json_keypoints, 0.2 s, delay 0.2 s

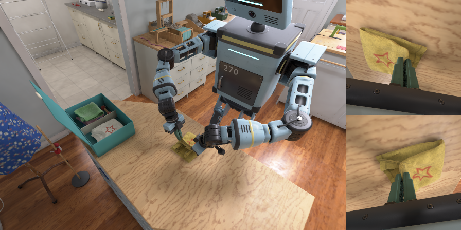R 524 -51 75, -7 37 -93, -100 0 7, 4. L 523 61 75, -6 -37 -93, 100 0 -7, 3. Base. Camera 971 323 818, -52 -49 -70, -69 72 0
{"right": {"points": [531.8, -95.6, 186.4, 535.4, -50.9, 74.5, 511.8, -51.0, 76.2]}, "left": {"points": [530.5, 105.3, 186.8, 534.5, 61.3, 74.6, 511.6, 61.3, 76.2]}, "base": [0.0, 0.0, 0.000]}

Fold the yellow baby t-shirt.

{"right": {"points": [534.3, -95.8, 185.2, 537.5, -51.1, 73.3, 513.8, -51.2, 75.1]}, "left": {"points": [532.8, 105.6, 185.5, 536.5, 61.6, 73.3, 513.5, 61.5, 75.0]}, "base": [0.3, 0.0, 0.000]}
